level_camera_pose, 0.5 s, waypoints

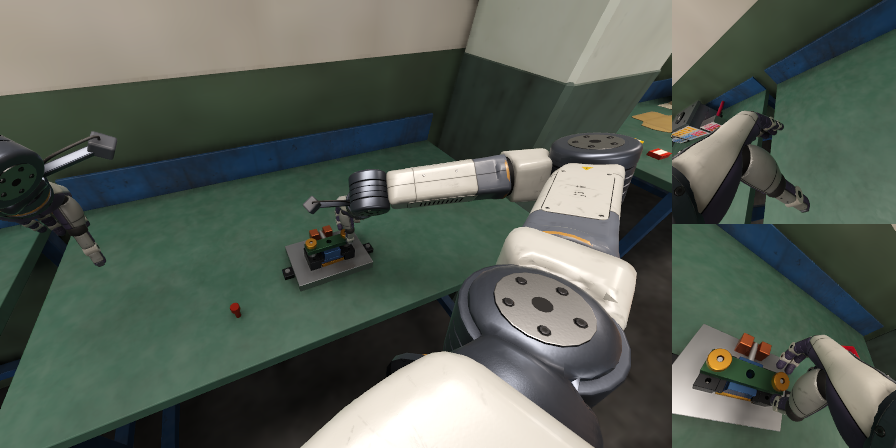R 25 490 494, 0 100 0, -18 0 98, 36, tips 12 21 124, 24 72 125, 6 72 125, -10 41 59, -22 40 53. L -412 333 318, 0 100 0, 72 0 -69, 96, tips 15 12 123, 21 -106 124, 4 -106 125, -13 -107 122, -28 -104 102. Base. Head -46 43. Camera 586, 0 68 73, 100 0 0
R506622373500600500482500598036t500500500i500500500m500500500r500500500l500500500 L397583329500600500572500431096t500500500i500500500m500500500r500500500l500500500 B500500500 E500500

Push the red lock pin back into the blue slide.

R505613372500600500482500598028t503504500i499498500m500498500r500499506l500499506
